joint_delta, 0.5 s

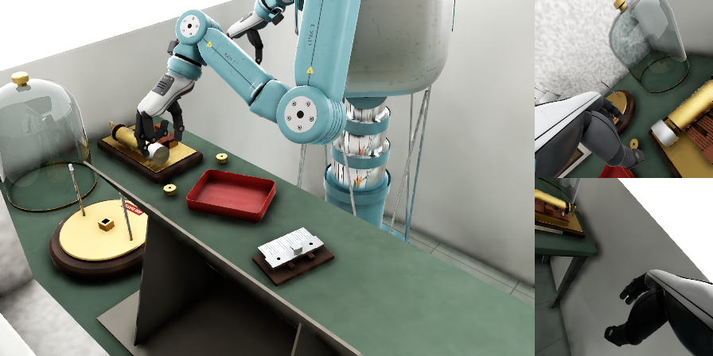R joints -2 13 -43 134 -22 -91 39, 323 -89 95, 0 0 -100, 100 0 0, 55, tips 15 12 124, 21 82 126, 4 82 125. L joints 3 31 -16 128 -9 -109 80, 372 339 100, 0 0 -100, -49 -87 0, 40, tips 15 -11 124, 15 -88 126, 6 -43 75. Torso joints 310. Base. Camera -24 1139 617, 19 -80 -57, -98 -22 -1

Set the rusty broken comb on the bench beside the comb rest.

R500500500500501501500501t500499500i500501500m500500500 L601422399437441451509481t500491500i500514500m500500500 B500500500
